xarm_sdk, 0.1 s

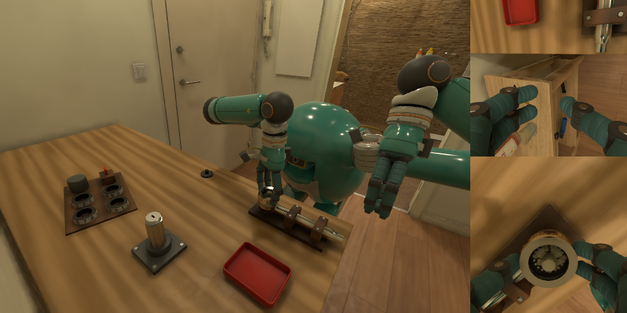R 459 105 72, 0 1 -100, -51 -86 -1, 52, tips 0 -36 145, 12 33 146, -12 33 146. L 451 344 176, 43 11 -90, -90 -5 -43, 22, tips 0 20 145, 12 -19 146, -12 -19 146. Base. Camera 851 390 430, -60 -65 -46, -74 67 2
right.set_servo_cartesian([458.7, 105.1, 71.8, -179.5, 0.5, -30.8])
right.set_gripper_position(347)
right.move_thumb(0.0, -35.7, 145.2)
right.move_index(11.5, 32.6, 146.3)
right.move_middle(-11.5, 33.4, 146.4)
left.set_servo_cartesian([451.0, 344.3, 176.0, -154.3, 4.4, -84.5])
left.set_gripper_position(149)
left.move_thumb(0.0, 20.1, 145.3)
left.move_index(11.5, -19.2, 146.4)
left.move_middle(-11.5, -19.2, 146.4)
base.move(0.0, 0.0, 0.0)

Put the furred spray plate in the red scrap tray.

right.set_servo_cartesian([459.9, 104.3, 75.3, -179.4, 0.4, -31.0])
right.set_gripper_position(247)
right.move_thumb(0.0, -16.7, 141.2)
right.move_index(11.5, 17.2, 142.8)
right.move_middle(-11.5, 17.3, 143.3)
left.set_servo_cartesian([451.2, 344.1, 175.9, -154.3, 4.4, -84.5])
left.move_thumb(0.0, 20.1, 146.0)
left.move_index(11.5, -19.0, 147.1)
left.move_middle(-11.5, -19.0, 147.1)
base.move(-0.1, 0.0, 0.0)
